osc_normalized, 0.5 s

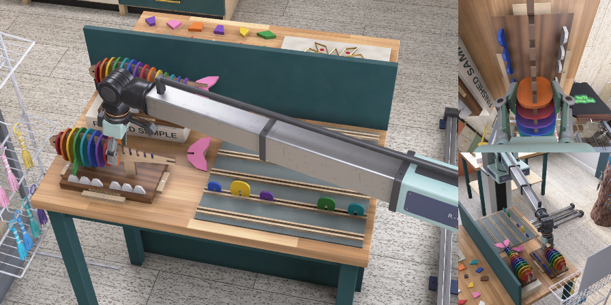R 1075 -235 95, 15 1 -99, -1 100 1, 60. Base. Camera 412 955 1384, 20 -68 -70, -97 -25 -4

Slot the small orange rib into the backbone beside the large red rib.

[0.000, 0.000, 0.000, 0.000, 0.000, 0.000, -0.52, 0.000, 0.000, 0.000]
